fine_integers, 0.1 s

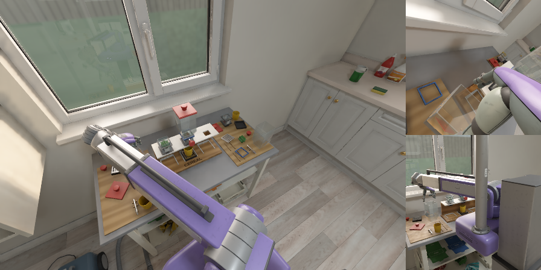R 696 117 218, 3 2 -100, 31 -95 -1, 93, tips 15 -10 122, 23 103 119, 6 105 123, -9 32 78, -18 32 70. Base. Camera 22 125 874, 58 -41 -71, -58 -82 0
69613,11659,21756,-30869,-4893,-450,9310,1515,-1013,12174,2339,10334,11916,642,10521,12285,-906,3173,7844,-1796,3191,6969,0,0,0

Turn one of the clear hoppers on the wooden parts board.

69226,11325,20152,-31177,-3279,33,9310,1521,-1041,12164,2340,10331,11850,641,10542,12282,-901,3143,7693,-1776,3218,7048,-9,4,-1
